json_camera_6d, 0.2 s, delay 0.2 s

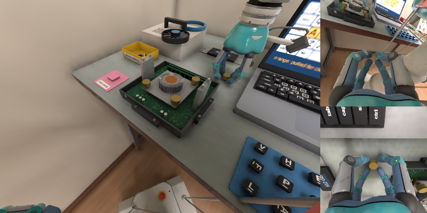R 191 -91 335, -1 64 77, -100 6 -7, 30, tips 0 -22 123, 22 0 123, 0 21 123, -22 0 123. L -127 144 132, 81 -23 54, 41 -42 -81, 13, tips 0 14 123, 13 0 124, 0 -13 124, -13 0 123. Base. Head -21 50. Camera 1066, 0 -64 -77
{"right": {"position": [0.191, -0.091, 0.335], "rotation": [0.093, 0.765, -0.638, -0.996, 0.065, -0.068], "gripper": 0.030, "thumb": [0.000, -0.022, 0.123], "index": [0.022, 0.000, 0.123], "middle": [0.000, 0.021, 0.123], "ring": [-0.022, 0.000, 0.123]}, "left": {"position": [-0.127, 0.144, 0.132], "rotation": [-0.409, -0.877, 0.252, 0.412, -0.424, -0.806], "gripper": 0.013, "thumb": [0.000, 0.014, 0.123], "index": [0.013, 0.000, 0.124], "middle": [0.000, -0.013, 0.124], "ring": [-0.013, 0.000, 0.123]}, "base": [0.000, 0.000, 0.000], "head": [-0.372, 0.873]}

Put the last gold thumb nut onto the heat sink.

{"right": {"position": [0.191, -0.090, 0.335], "rotation": [0.093, 0.765, -0.637, -0.996, 0.064, -0.068], "gripper": 0.019, "thumb": [0.000, -0.016, 0.123], "index": [0.016, 0.000, 0.123], "middle": [0.000, 0.016, 0.123], "ring": [-0.016, 0.000, 0.123]}, "left": {"position": [-0.127, 0.144, 0.132], "rotation": [-0.409, -0.877, 0.252, 0.412, -0.424, -0.807], "gripper": 0.013, "thumb": [0.000, 0.014, 0.123], "index": [0.014, 0.000, 0.124], "middle": [0.000, -0.013, 0.124], "ring": [-0.013, 0.000, 0.123]}, "base": [0.000, 0.000, 0.000], "head": [-0.372, 0.873]}
